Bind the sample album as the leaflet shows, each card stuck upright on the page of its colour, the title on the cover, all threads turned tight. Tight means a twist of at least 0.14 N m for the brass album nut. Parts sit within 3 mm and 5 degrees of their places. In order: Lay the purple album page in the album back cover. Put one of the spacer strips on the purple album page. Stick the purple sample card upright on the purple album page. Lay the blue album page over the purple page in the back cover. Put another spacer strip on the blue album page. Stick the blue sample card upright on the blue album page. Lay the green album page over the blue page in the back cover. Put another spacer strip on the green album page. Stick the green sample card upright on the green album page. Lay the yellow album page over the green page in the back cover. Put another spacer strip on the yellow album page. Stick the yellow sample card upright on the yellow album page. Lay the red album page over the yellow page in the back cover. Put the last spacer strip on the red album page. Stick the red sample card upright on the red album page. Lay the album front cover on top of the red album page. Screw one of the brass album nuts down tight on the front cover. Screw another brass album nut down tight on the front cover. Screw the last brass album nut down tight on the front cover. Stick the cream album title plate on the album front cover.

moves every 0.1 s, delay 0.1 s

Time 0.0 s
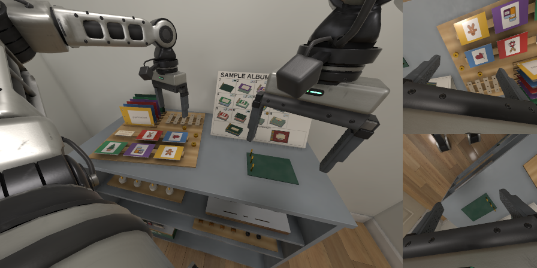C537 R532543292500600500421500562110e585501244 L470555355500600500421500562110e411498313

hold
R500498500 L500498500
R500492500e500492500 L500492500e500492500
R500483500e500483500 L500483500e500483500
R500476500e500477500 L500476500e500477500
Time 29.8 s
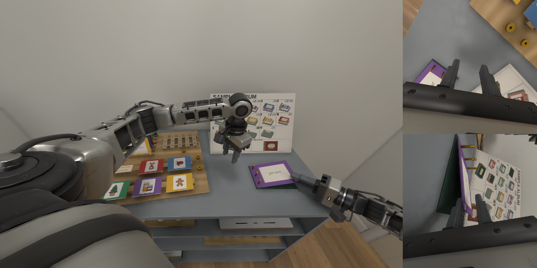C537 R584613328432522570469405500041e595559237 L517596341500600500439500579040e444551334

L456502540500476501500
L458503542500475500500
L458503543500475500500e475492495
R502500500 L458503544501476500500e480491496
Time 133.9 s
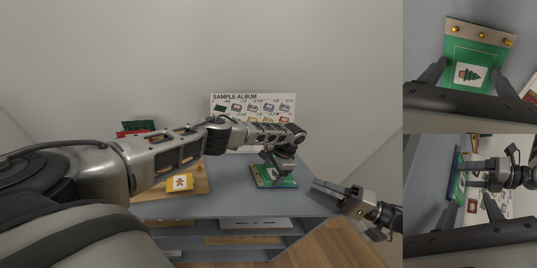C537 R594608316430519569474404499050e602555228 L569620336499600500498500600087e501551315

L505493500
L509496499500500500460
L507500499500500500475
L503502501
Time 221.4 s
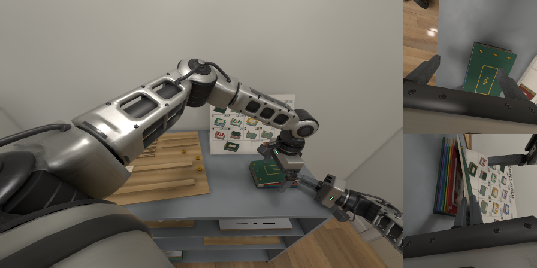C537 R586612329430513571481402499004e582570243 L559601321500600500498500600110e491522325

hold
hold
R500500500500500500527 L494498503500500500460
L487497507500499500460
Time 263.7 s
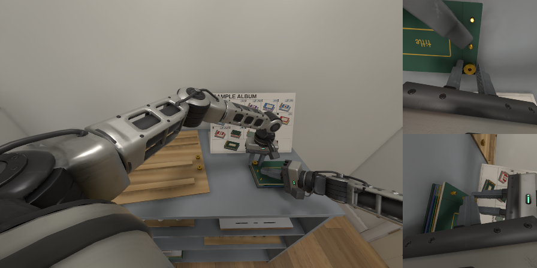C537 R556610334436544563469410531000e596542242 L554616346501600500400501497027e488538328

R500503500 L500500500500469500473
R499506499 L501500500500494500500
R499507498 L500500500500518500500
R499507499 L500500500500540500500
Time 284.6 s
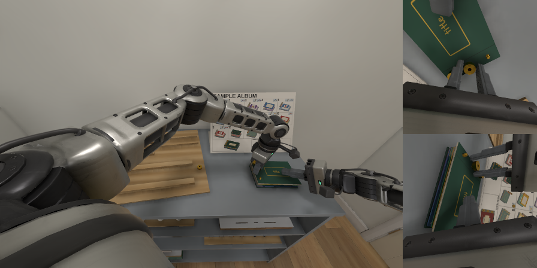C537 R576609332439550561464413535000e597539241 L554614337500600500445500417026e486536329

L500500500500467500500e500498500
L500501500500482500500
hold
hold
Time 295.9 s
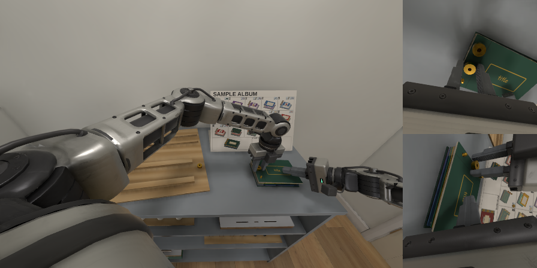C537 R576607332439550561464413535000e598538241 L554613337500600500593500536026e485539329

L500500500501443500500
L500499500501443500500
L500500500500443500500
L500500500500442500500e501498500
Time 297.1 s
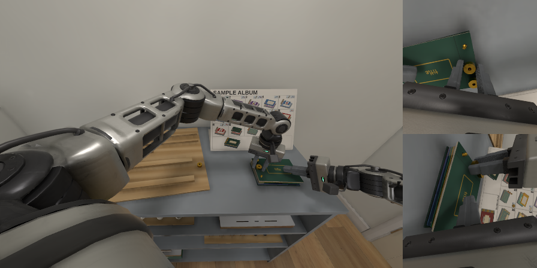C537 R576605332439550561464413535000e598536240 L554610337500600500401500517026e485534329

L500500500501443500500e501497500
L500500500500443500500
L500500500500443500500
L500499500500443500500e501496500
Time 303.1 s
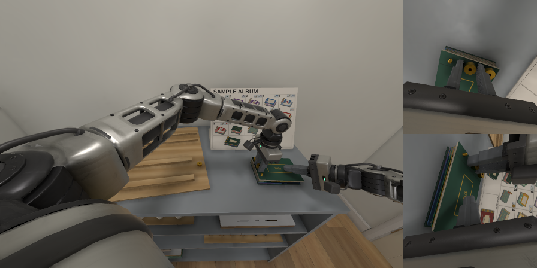C537 R576603332439550561464413535000e599534240 L554609337500600500463500593027e485535329

L500499500500443500500e501497500
L500500500500442500500
L501500500501442500500
L500500500500445500500
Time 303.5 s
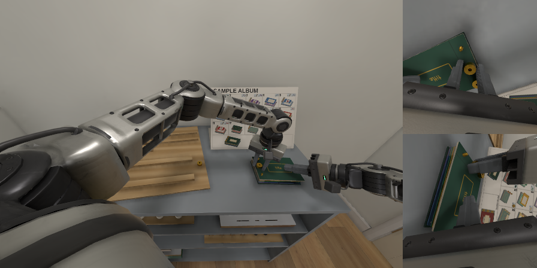C537 R576603332439550561464413535000e598534240 L554609337500600500406500534027e485534329

R500501500 L500500500500455500500e501497500
R499503499500501500500 L499500500500468500473
R499505498500502500500 L500500500500493500500
R499506497500503500500 L500500500500518500500
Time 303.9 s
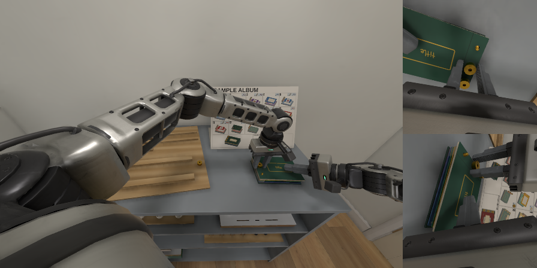C537 R576603332439550562465413536000e599534239 L554608337500600500401500489020e485533329

R499508497500503500500 L500500500500540500500
R500507499 L500500500500553500500e500500500
R499506500500501500500 L500500500500558500500
R499505500 L500500500500557500500
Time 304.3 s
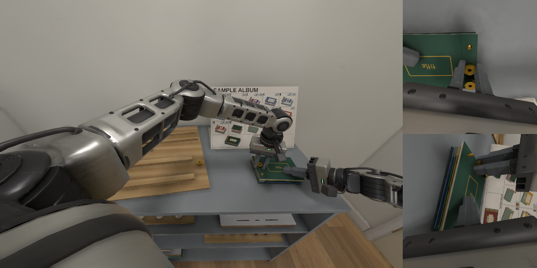C537 R575607331441550564466413537000e599536239 L554609337500600500412500547020e485534329

R500504499 L500500500500547500500e500501500
R500504500 L500500500499534500500
L500500500500519500500
hold
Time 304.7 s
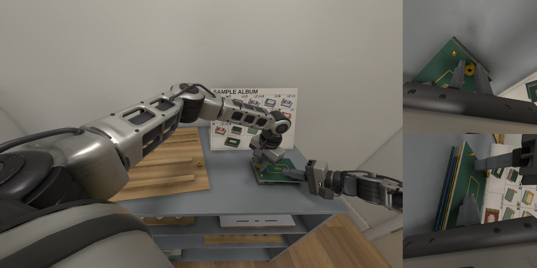C537 R575609331441550564466413536000e599538239 L554611337500600500456500590020e485536330

hold
L500500499500511500500
L500500499500522500500
L500500499500526501500
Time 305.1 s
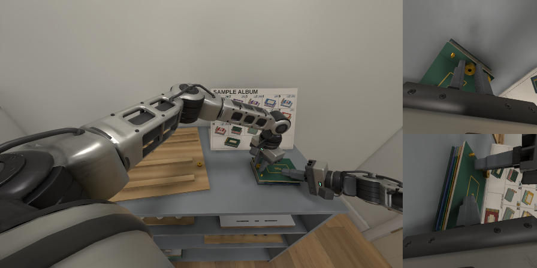C537 R575608331441549564466413536000e599538239 L554610337501600500471500596020e485536330

L500500499499527501500
L500500499499527500500e501498500
L500500499499527500500
L500500499500527500500
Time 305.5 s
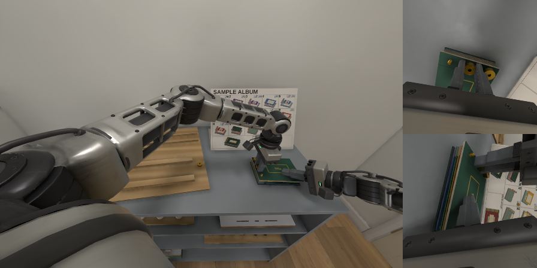C537 R575608331441549564466413536000e599538239 L554610337500600500505500600020e485536330

L500500499500527500500
L500500499500527500500
L500499499500527500500
L500499499500528500500
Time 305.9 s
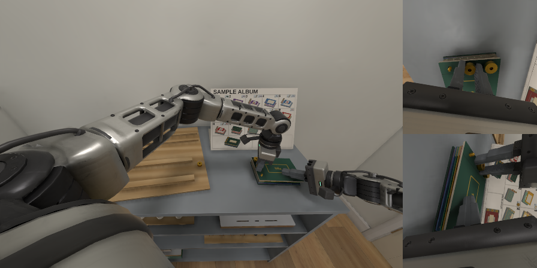C537 R575608331441549564466413536000e599538239 L554610337500600500547500588020e484537330

L500499499500526500500
L501499499500520500500e502497499
L501499499500514500500
L500500499500511500500
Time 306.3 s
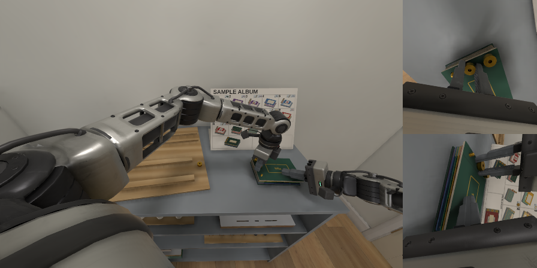C537 R575610331441550564466413536000e599539239 L554612337500600500570500571020e485538329

L500499499500510500500
L500499499499509500500
R500500500500500500500 L500500500500499500500
hold
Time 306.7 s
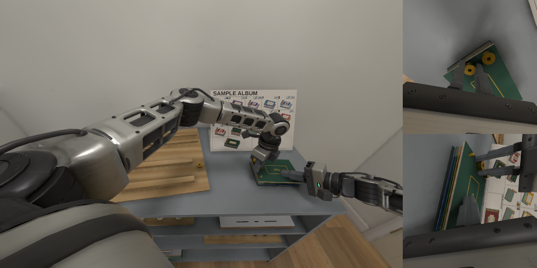C537 R575610331441549564466413536000e599539239 L554612337500600500576500565020e484539329

hold
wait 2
R500501500
R500502500 L500500501500501500500
L500500501500508500500
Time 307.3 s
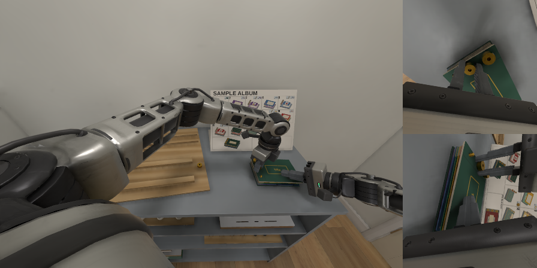C537 R575610331441549564466413536000e599540239 L554612337500600500575500566019e484539329

R500503500 L500500500500515500500
L500500500500519500500
L500500500500521500500
L500500499500522500500
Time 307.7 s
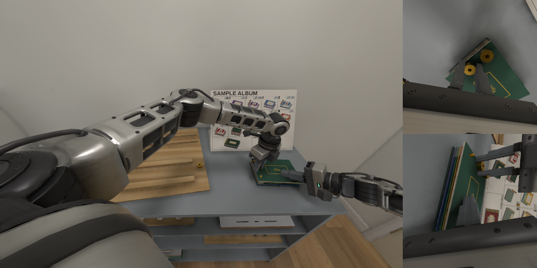C537 R575610331441549564467413536000e599540239 L554612337500600500588499547020e484539329

L500500499500520500500
L500500499500513500500
hold
hold
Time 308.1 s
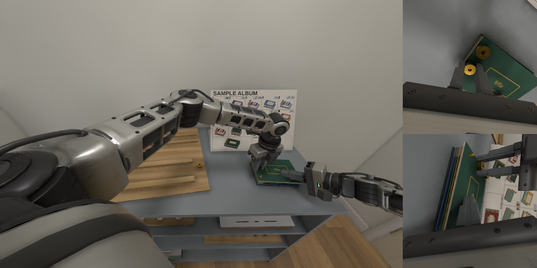C537 R575610331441549564467413536000e599540239 L554612337501600500595499530020e484540329

L500500499499502500510
L500500499499502500509
L500499500
R501502500 L500492501500500500500e500492501
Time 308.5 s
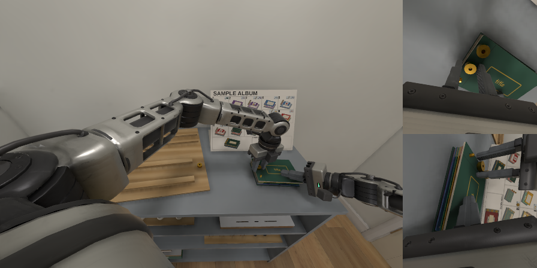C537 R575610331441549564467413536000e599540239 L554612337501600500596500529029e484540330

R501501500 L497483501500498500507
R501498500 L485478502500491500500
R501494500 L472478504500482501500
R500489500 L460480506500475501500
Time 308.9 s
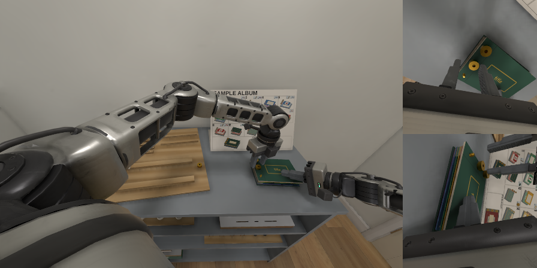C537 R575609331441549564466413536000e599538239 L548604338500600500591500541036e477534333

R500489500499501499500 L454483506500472500500
R500493500 L451487506500471500500e451487509
L450490506500470500500
L450494506500469501500
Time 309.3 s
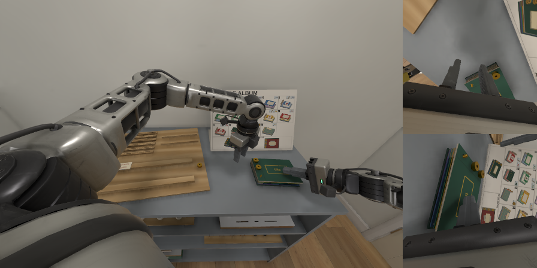C537 R575606331442550564466414537000e600535238 L525597341501600501562499579036e457529337

L449496506500470501500
L449497507499470500500
L449499506499470500500
L451502506500470501500e455500489
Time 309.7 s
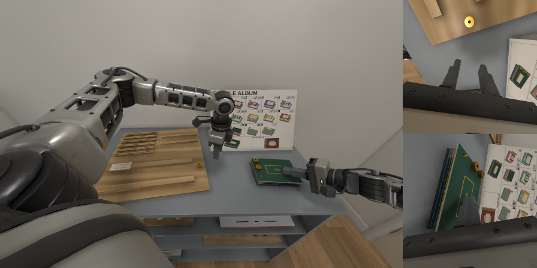C537 R575606331442550564466414537000e600535238 L504596343501600500522500598036e435529335

L456505505500471501500e462501488
L472514504500474500500e478503492
L488523502500479500500e494507498
L497518501500488501500
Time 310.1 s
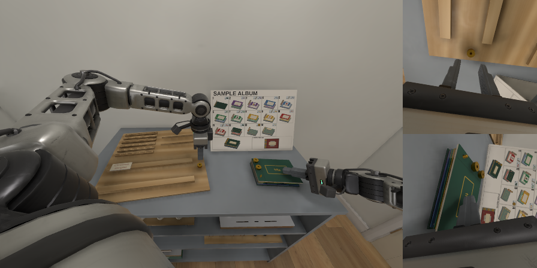C537 R575606331442550564466414537000e600536238 L494602345500600500489500599036e424530331

hold
hold
hold
L501503500e502496502
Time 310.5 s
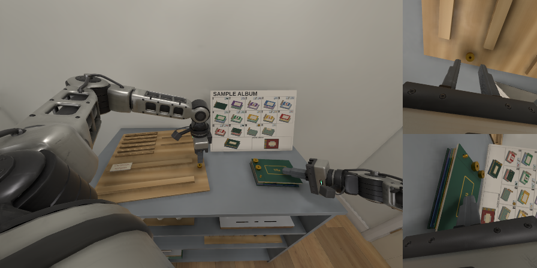C537 R575607331442550564466414537000e600536238 L493604345500600500486500599036e425531331

L501506500e502497501
L500513500e503501501
L500519500
L501520501499500499500
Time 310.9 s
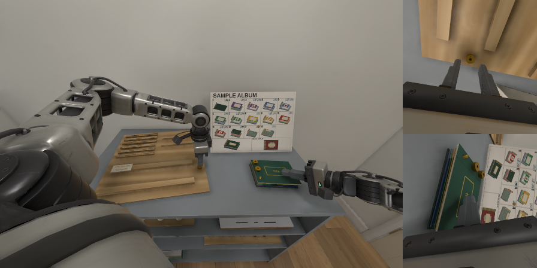C537 R575609331442550564466414537000e599538239 L493612345500600500486500599036e426534332

L500520501
L499517500500501500500
L500513500
L501508500
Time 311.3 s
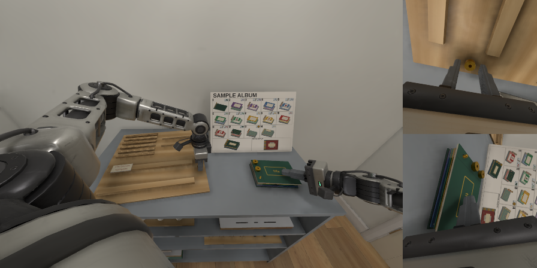C537 R575609331442550564466414537000e599537239 L493619345500600500487500599036e428536332

L500505500
L500503500
hold
hold
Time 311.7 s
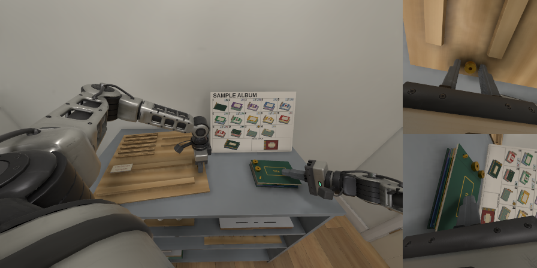C537 R575609331442550564466414537000e599537239 L494620345500600500487500599036e428537333

L500499500500500500481
hold
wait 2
L500500501500500500494
hold
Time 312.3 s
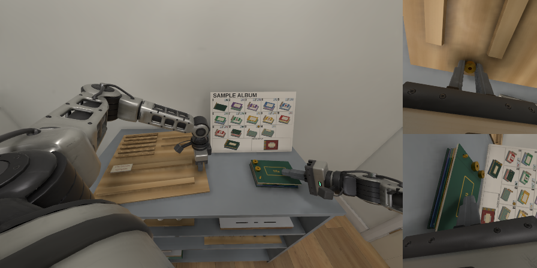C537 R575609331442550564466414537000e599537239 L494620345500600500487500599021e428537333

L500500500
hold
hold
L500494500
L500486500500499500500
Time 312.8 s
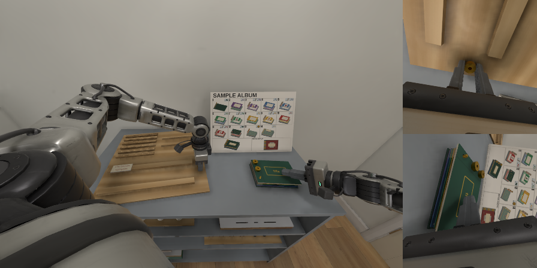C537 R575609331442550564466414537000e599537239 L493618345500600500487500599021e428537332

L503476499500497500500
L508471497500493500500
L518471495500485500500e509488505
L527476493500477500500
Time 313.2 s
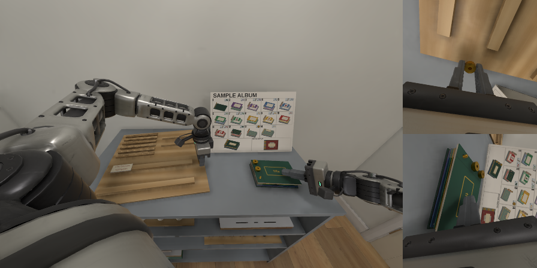C537 R575609331442550564466414537000e600538239 L499607344500600500471500596021e429533333

L534482492500472500500
L536487491500470500500
L537492491500470500500
L538496490500470500500
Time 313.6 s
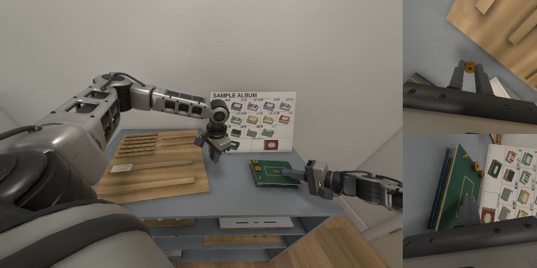C537 R575609331442550564466414537000e599538239 L512602340500600500438500578021e442531336

L539499489500470500500e538498503
L539501489501470500500e540497501
L539504490501470499500
L537508491500470499500
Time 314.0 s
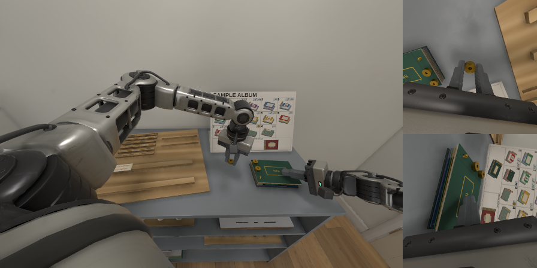C537 R575608331442550564466414537000e599537239 L530603335500600500408500539021e458531337

L534512492500471500500
L529515492500474500500
L522512494501481499500
L513508497500488499500
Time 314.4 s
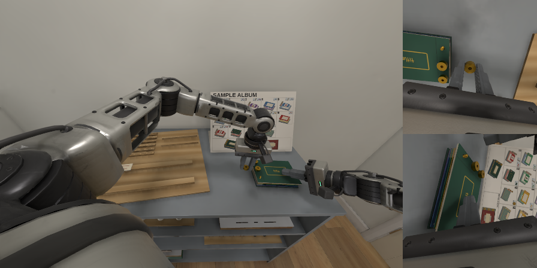C537 R575608331442550564466414537000e599537239 L541608332500600500400500509021e471535334

L506503499500494500500
hold
hold
hold
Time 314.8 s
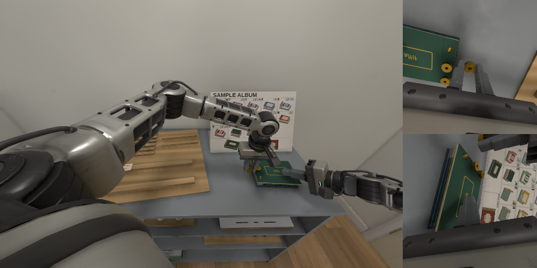C537 R575608331442550564466414537000e600537239 L542608332500600500400500503021e473535334

L501500500500497500500
L503500499500491500500
L505500498500484500500
L507500497500477500500e506498498
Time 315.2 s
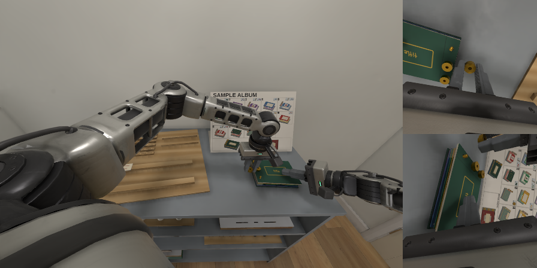C537 R575608331442550564466414537000e600537239 L544608332500600500400500491021e474536334

L508501497500473500500e509497497
L509500497500471499500
L509501496500471499500
L509501496500470500500
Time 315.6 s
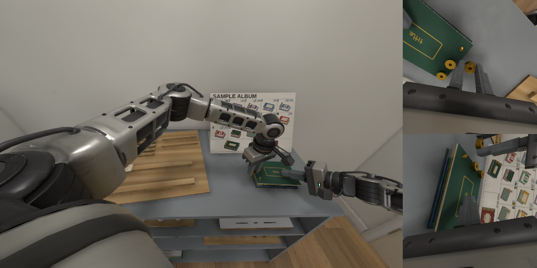C537 R575610331442550564466414537000e599538239 L548610330500600500415500447021e477537332

L509500497500470500500
L509500497501471500500
L508501497501471500500
L508501496500471500500e508500497
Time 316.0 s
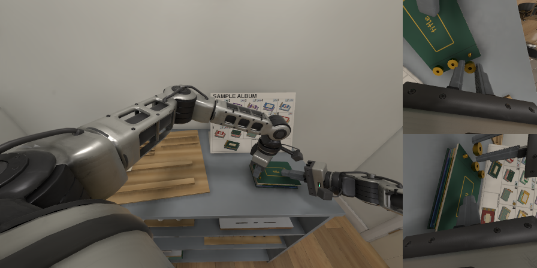C537 R575609331442550564466414537000e599538239 L551610329500600500446500416021e481538331

L508501497500475500500e507499497
L506502498500480500500e507498497
L504503499500488499500e505500498
L501504500e500503500
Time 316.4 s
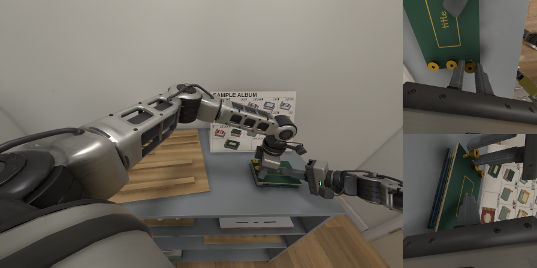C537 R575609331442550564466414537000e599538239 L554611328501600500468500405021e484537330

L500503500
hold
hold
hold
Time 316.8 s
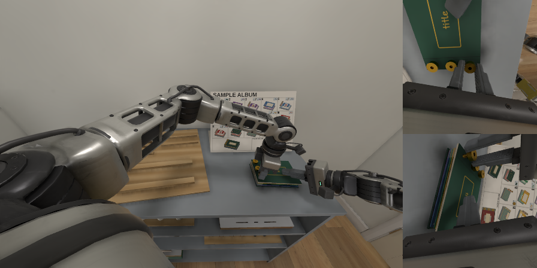C537 R575608331442550564466414537000e600537239 L554610328501600500468500405021e483537330

L499501500500500501500
hold
L500502500500500501500
L500503500
L500503500
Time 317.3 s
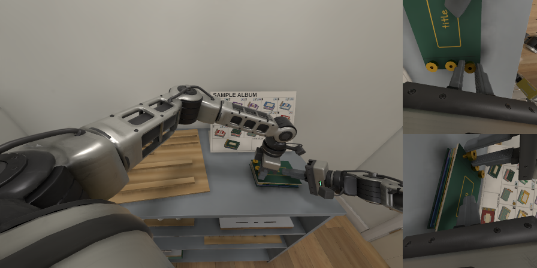C537 R575608331442550564466414537000e600537239 L553611328499600500468500405021e484537330

L500503500
L500504500
L500504500
L500503500
